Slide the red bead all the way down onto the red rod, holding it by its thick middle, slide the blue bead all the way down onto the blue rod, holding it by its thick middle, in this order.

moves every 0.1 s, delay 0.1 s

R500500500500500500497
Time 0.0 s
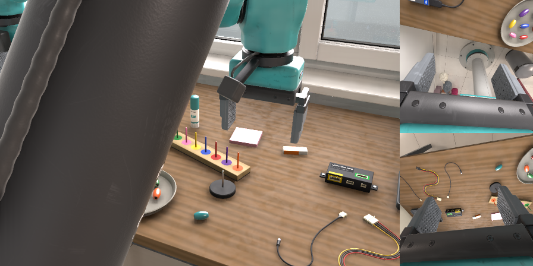C529 R521572387500600500408500540094 L408574451500600501592500461094

R496503503500498500500
R490507508500495499492
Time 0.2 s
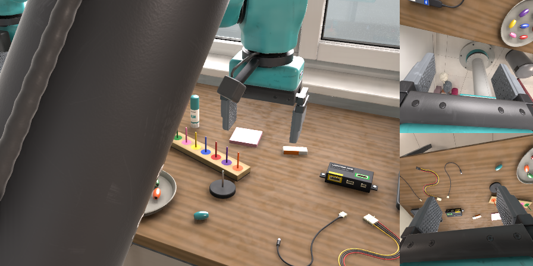C529 R521572387500600500408500540091 L408573451500600501592500461094

R481513515501491499500
R472519521502487500490
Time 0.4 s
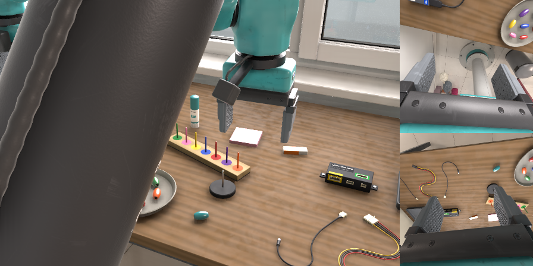C529 R518574389501600500406500535083 L408573451500600501592500461094

R467523525502484500500
R466525527503482499490
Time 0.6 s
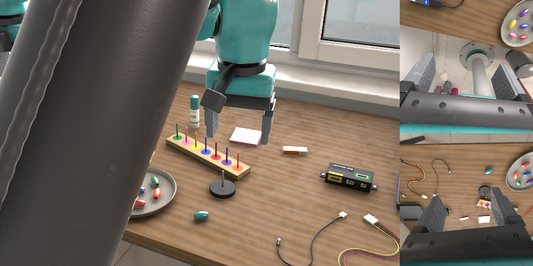C529 R510580396500600502402500521073 L408574451500600501592500461094

R467525526503481499500
R467525524503481500491
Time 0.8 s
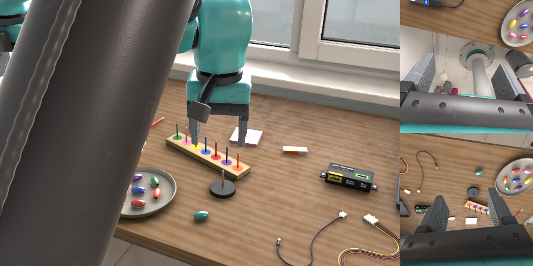C529 R504584400501600504401500511064 L408573451500600501592500461094

R469525523503481501500
R471525522503481501490
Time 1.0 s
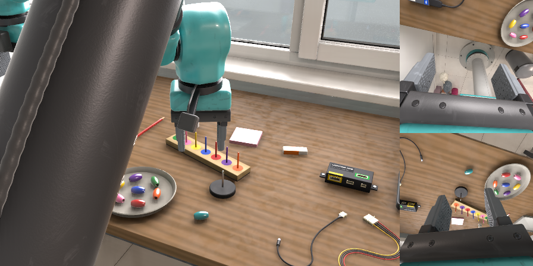C529 R497589405500600506400500497056 L408573451500600501592500461094

R474524520503482500500
R474523519503481500490
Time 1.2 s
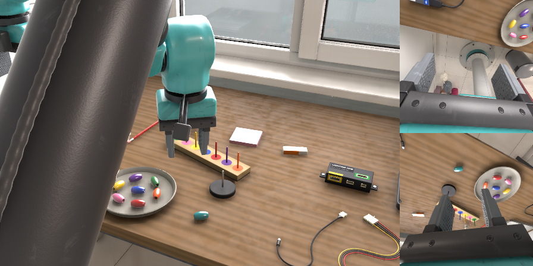C529 R491595409499600508402500483046 L408573451500600501592500461094

R476522517503481501500
R479521516502482501495
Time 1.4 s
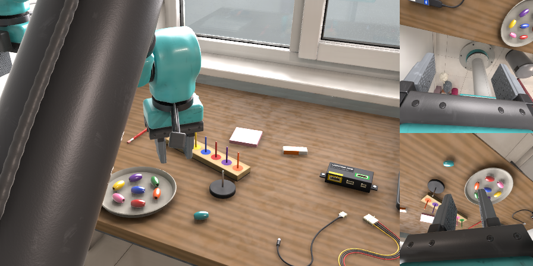C529 R485600413497600509405500468037 L408574451500600501592500461094

R480521514502482501500
R481521513503481502500
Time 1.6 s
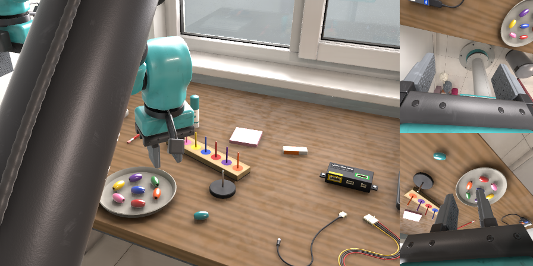C529 R481604417495599510410500455032 L408574451500600501592500461094

R483520512503482502500
R484519511502482502500
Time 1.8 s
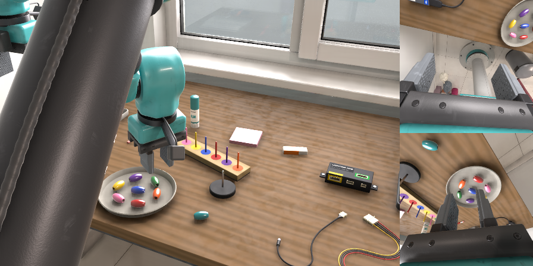C529 R477609419492599511418500443032 L408574451500600501592500461094

R486519510502481502500
R488518508502481502500
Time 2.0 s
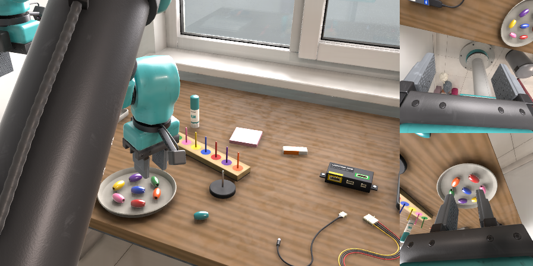C529 R473613422489599511426500432032 L408574451500600501592500461094

R489517507502481502500
R489517506501482502500
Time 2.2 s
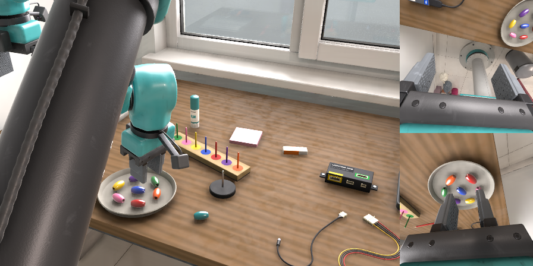C529 R470618424485598511440500420032 L408574451500600501592500461094

R491516505501482502500
R493515504502481502500
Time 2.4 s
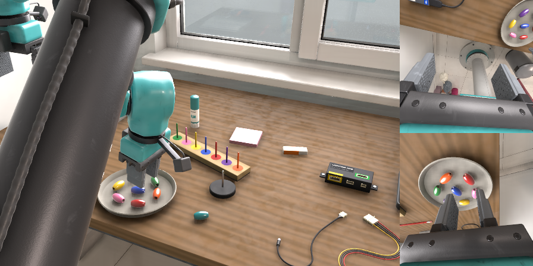C529 R468621425483598510448500414032 L408574451500600501592500461094

R494514503501481502500
R495513502501482502500
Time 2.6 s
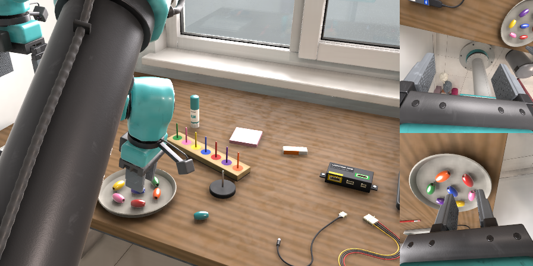C529 R467624425480598508462500408032 L408574451500600501592500461094

R496512501501482503500
R498511501500483503500
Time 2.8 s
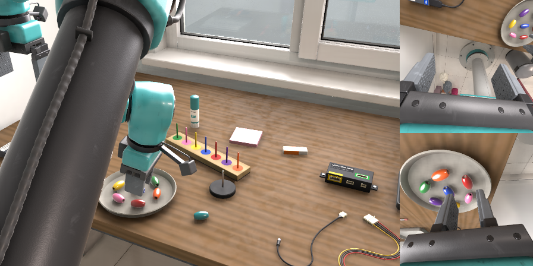C529 R466627426478597506474500403032 L408574451500600501592500461094

R499509500500486502500
R499506499500489501500
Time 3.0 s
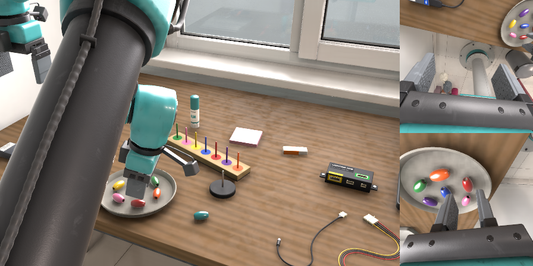C529 R465629426475597503486500401032 L408574451500600501592500461094

R499503500500494501500
R500501500500498500500
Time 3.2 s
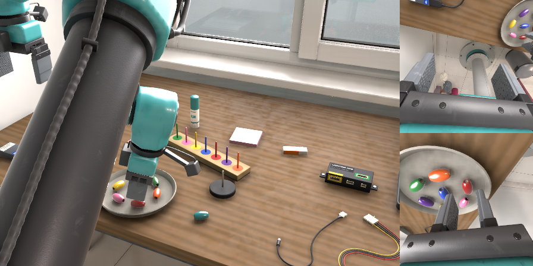C529 R465630426474597501494500400032 L408574451500600501592500461094

hold
hold
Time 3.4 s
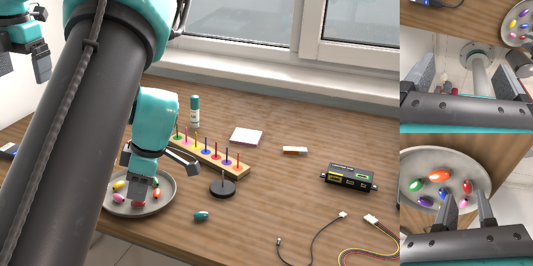C529 R465630426474597501495500400032 L408574451500600501592500461094

R499501500
R496505499500501501500
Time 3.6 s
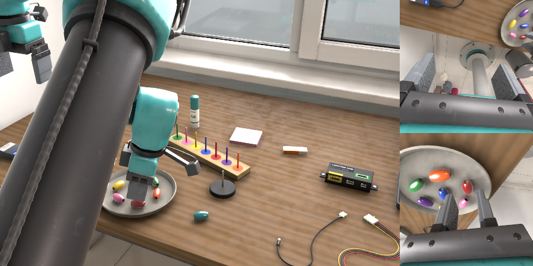C529 R465630426474597501494500400032 L408574451500600501592500461094

R492509498
R493513498500501500500
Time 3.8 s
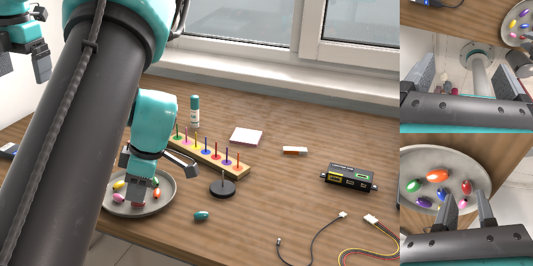C529 R464632425474596501494500400032 L408574451500600501592500461094

R495514499
R498513499
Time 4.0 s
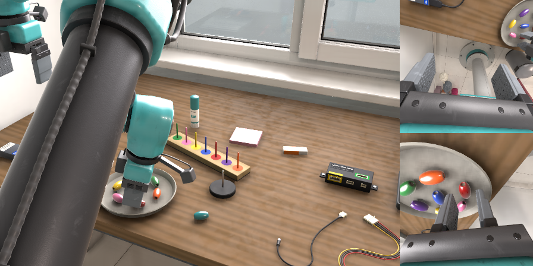C529 R463635425474597502493500400032 L408574451500600501592500461094

R500510500
R500505500
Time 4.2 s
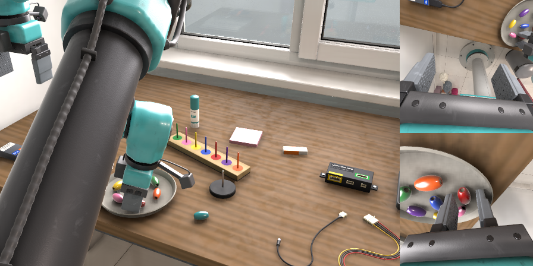C529 R462637425474597502493500400032 L408574451500600501592500461094

hold
R500501500
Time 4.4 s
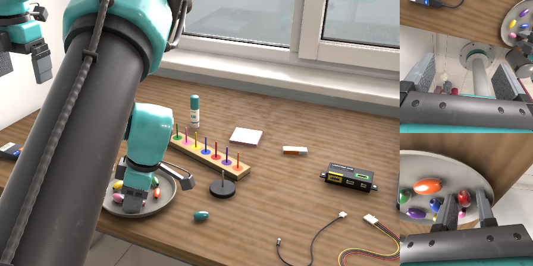C529 R462638425474597502493500400032 L408574451500600501592500461094

R500501500500500500497
hold
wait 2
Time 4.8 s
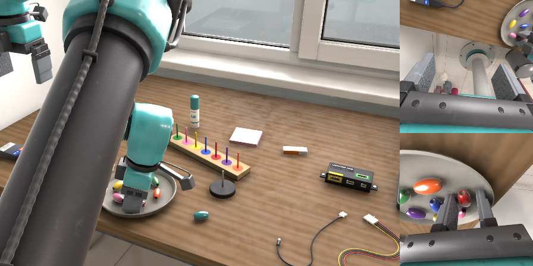C529 R462638425474597502493500400032 L408574451500600501592500461094

hold
R500501500500500500497
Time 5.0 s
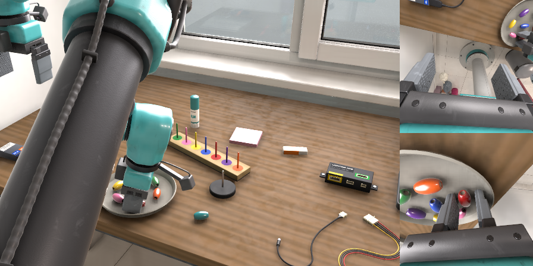C529 R462638425474597502493500400029 L408574451500600501592500461094

hold
R500501500500500501497
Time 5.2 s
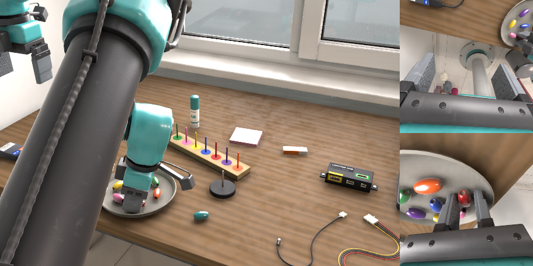C529 R462638425474597502493500400027 L408574451500600501592500461094

hold
R500501500500500500497
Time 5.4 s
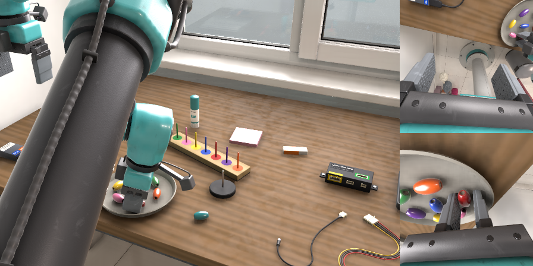C529 R462638425473596502493500400024 L408574451500600501592500461094

hold
R500501500500500500497
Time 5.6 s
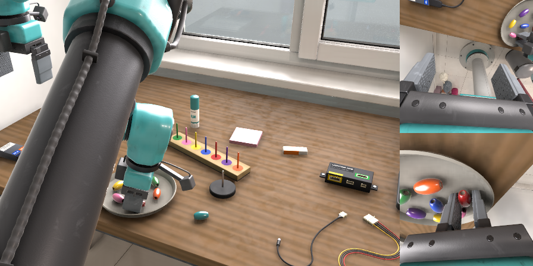C529 R462638425474596502493500400021 L408574451500600501592500461094

hold
R500501500500500500497
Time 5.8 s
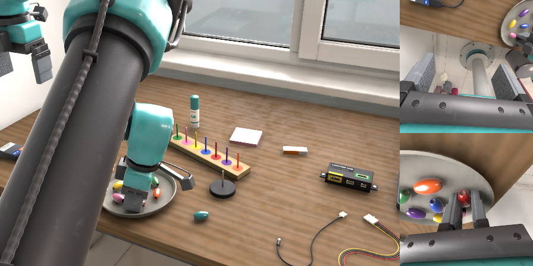C529 R462638425474596502493500400017 L408574451500600501592500461094

hold
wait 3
R500493500
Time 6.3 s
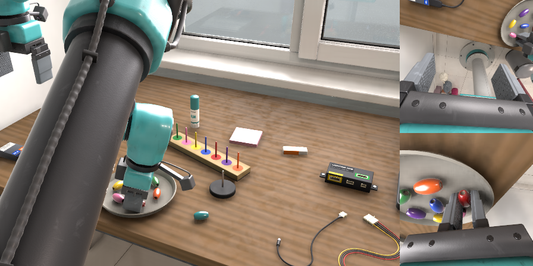C529 R462638425474597502493500400017 L408574451500600501592500461094

R500484500
R501477501500498495500
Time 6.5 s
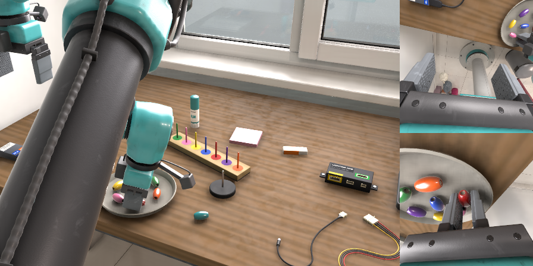C529 R462636425474597502493500400017 L408574451500600501592500461094

R502477502499495490500
R504477504499492487500
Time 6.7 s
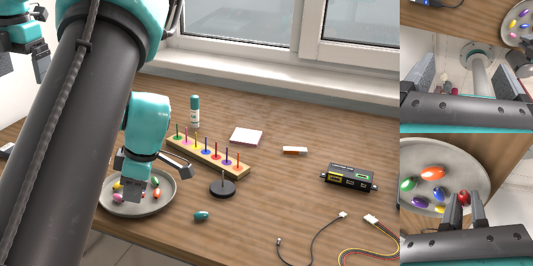C529 R463631425479598501495500400017 L408574451500600501592500461094

R508480506500491485500
R511481509501492484497
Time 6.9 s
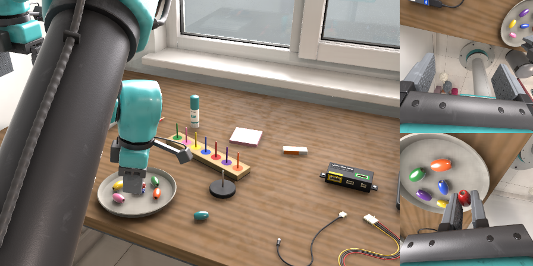C529 R464625426491600500503500400017 L408574451500600501592500461094

R513482512501492483500
R515485514501491483500
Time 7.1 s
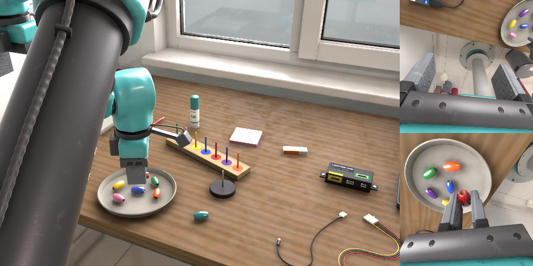C529 R466622428501600500508500400017 L408574451500600501592500461094

R518487516502491484500
R520487518503492484500
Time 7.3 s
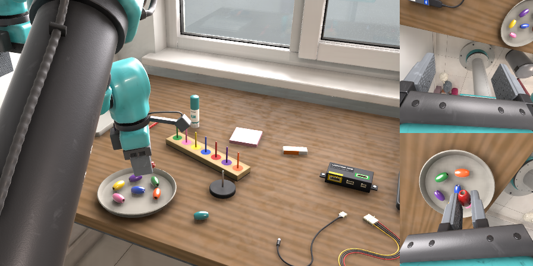C529 R470619432513599502515500401017 L408574451500600501592500461094

R521488519503492484500
R522490520504491484500
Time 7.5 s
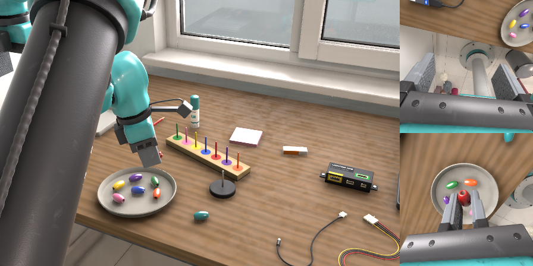C529 R475615437528596506523500403017 L408574451500600501592500461094

R523492521504491485500
R524493522505491485500
